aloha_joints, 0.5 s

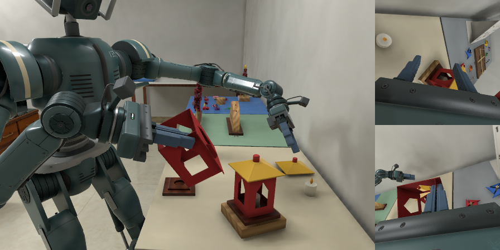R joints 29 35 -11 118 -113 61 5, 530 -147 333, 65 69 -30, 64 -72 -28, 1. L joints 71 56 -75 75 -74 45 13, 631 293 194, 53 -51 -68, -7 -83 56, 70. Torso joints 383. Base. Camera 787 -539 510, -52 80 -30, 84 54 -1
[1.239, 0.973, -1.317, 1.312, -1.285, 0.788, 0.227, 0.64, 0.509, 0.612, -0.194, 2.051, -1.972, 1.063, 0.091, 0.01, 0.383, 0.000, 0.000, 0.000]

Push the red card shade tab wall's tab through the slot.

[1.179, 0.936, -1.526, 1.284, -2.122, 0.518, 0.743, 0.64, 0.665, 0.806, -0.312, 2.210, -2.177, 1.550, 0.480, 0.00, 0.383, 0.000, 0.000, 0.000]
